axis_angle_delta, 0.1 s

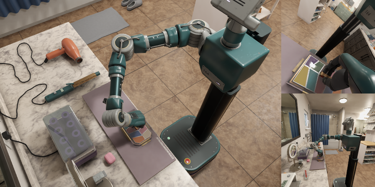R 469 -68 52, -1 -1 -100, -100 3 1, 7, tips 15 35 125, 24 57 126, 6 58 125, -10 43 56, -22 42 51. Base. Camera 743 355 1047, -33 -46 -82, -82 57 1

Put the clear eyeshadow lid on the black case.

position: -0.1 0.0 -0.3; gripper: 0.0; thumb: 0.4 2.0 -0.7; index: -0.3 -1.2 -0.4; middle: 0.0 -0.8 -0.4; ring: 0.0 0.0 0.0; little: 0.0 0.0 0.0
base: 0.0 0.0 0.0
